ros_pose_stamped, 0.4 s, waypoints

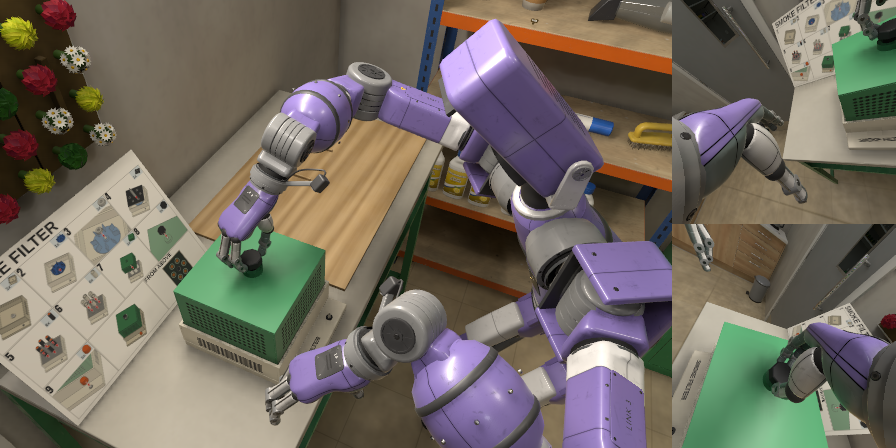R 597 -12 209, 0 0 -100, 81 58 0, 30, tips 15 24 124, 24 70 125, 6 70 125, -10 41 58. L 503 253 202, 0 0 -100, -100 0 0, 96, tips 15 12 123, 21 -106 124, 4 -106 125, -13 -107 122. Base. Camera 536 566 882, -11 -69 -72, -99 11 4
right_pose: {position: {x: 0.5972, y: -0.0117, z: 0.2089}, orientation: {x: 0.458, y: 0.889, z: -0.001, w: 0.001}}
right_gripper: {position: 0.0304}
right_thumb: {thumb_x: 0.0148, thumb_y: 0.0243, thumb_z: 0.1241}
right_index: {index_x: 0.0244, index_y: 0.0696, index_z: 0.1251}
right_middle: {middle_x: 0.0057, middle_y: 0.0698, middle_z: 0.1250}
right_ring: {ring_x: -0.0098, ring_y: 0.0408, ring_z: 0.0584}
left_pose: {position: {x: 0.5034, y: 0.2533, z: 0.2025}, orientation: {x: 0.707, y: -0.707, z: 0.000, w: 0.000}}
left_gripper: {position: 0.0960}
left_thumb: {thumb_x: 0.0151, thumb_y: 0.0120, thumb_z: 0.1231}
left_index: {index_x: 0.0211, index_y: -0.1057, index_z: 0.1242}
left_middle: {middle_x: 0.0040, middle_y: -0.1062, middle_z: 0.1253}
left_ring: {ring_x: -0.0125, ring_y: -0.1069, ring_z: 0.1215}
base: {forward: 0.0000, left: 0.0000, turn_left: 0.000}

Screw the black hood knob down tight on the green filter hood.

right_pose: {position: {x: 0.5981, y: -0.0109, z: 0.2093}, orientation: {x: 0.649, y: 0.761, z: 0.001, w: 0.004}}
right_gripper: {position: 0.0165}
right_thumb: {thumb_x: 0.0184, thumb_y: 0.0545, thumb_z: 0.1133}
right_index: {index_x: 0.0220, index_y: 0.0528, index_z: 0.1204}
right_middle: {middle_x: 0.0053, middle_y: 0.0541, middle_z: 0.1191}
right_ring: {ring_x: -0.0098, ring_y: 0.0424, ring_z: 0.0556}
left_pose: {position: {x: 0.5042, y: 0.2528, z: 0.2028}, orientation: {x: 0.707, y: -0.707, z: 0.001, w: 0.000}}
base: {forward: -0.0002, left: 0.0000, turn_left: 0.000}
